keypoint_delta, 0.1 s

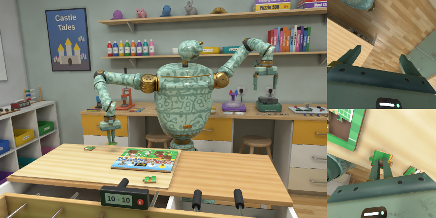R -319 484 1377, 0 100 0, -88 0 -48, 11. L 587 196 1427, 0 100 0, 99 0 16, 110. Base. Camera 555, -1 21 98, 100 2 0

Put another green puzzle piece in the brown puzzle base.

R552500478489499498512499500 L500500500 B500500500
